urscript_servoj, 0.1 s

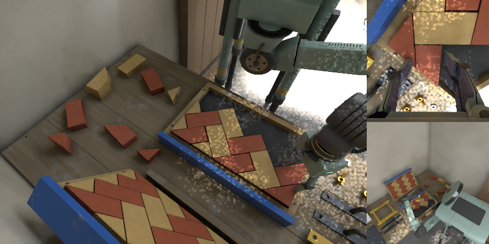R joints -91 105 69 117 66 101 25, 568 191 910, 0 -1 -100, -83 -55 0, 64. Torso joints 547. Base. Camera 860 20 1454, -48 -23 -84, -42 91 -1
servoj([-1.5934, 1.8307, 1.1961, 2.0417, 1.1546, 1.7663, 0.4430])
rq_move(118)
set_torso([0.547])
set_base([0.000, 0.000, 0.0000])

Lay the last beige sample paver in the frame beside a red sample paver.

servoj([-1.5938, 1.8403, 1.1812, 2.0323, 1.1402, 1.7772, 0.4448])
